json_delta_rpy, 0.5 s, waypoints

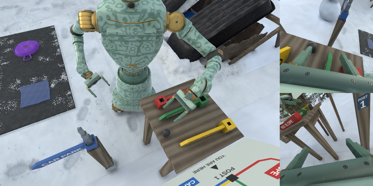R 310 -215 695, 66 68 -31, 62 -73 -28, 110. L 563 210 847, 41 -67 -62, -86 -52 0, 82. Base. Camera 923 36 1565, -56 1 -83, 0 100 1

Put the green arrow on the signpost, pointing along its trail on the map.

{"right": {"position": {"x": 0.1, "y": 0.1, "z": 0.0}, "rotation": {"roll": -0.1, "pitch": 0.0, "yaw": 0.0}}, "left": {"position": {"x": -94.5, "y": 165.3, "z": -0.6}, "rotation": {"roll": 0.8, "pitch": 0.7, "yaw": -5.2}}, "base": {"forward": 0.0, "left": 0.1, "turn_left": 0.0}}
